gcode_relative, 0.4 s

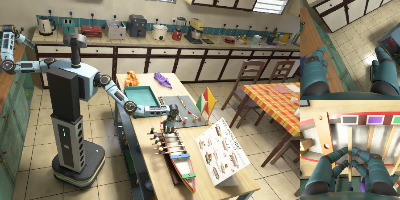R 45 -774 123, -1 -1 -100, -85 -53 1, 3, tips 18 -10 131, 19 10 131, -19 10 130, -19 -10 131. L 231 613 396, 62 10 -78, 8 -99 -7, 112, tips 19 66 131, 19 -66 131, -19 -66 131, -19 66 131. Base. Camera -1072 -795 1211, 79 14 -60, 29 -94 16

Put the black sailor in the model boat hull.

T1 G91 G1 X1.0 Y-2.8 Z-5.4 A0.0 B0.0 C0.0 S0.0
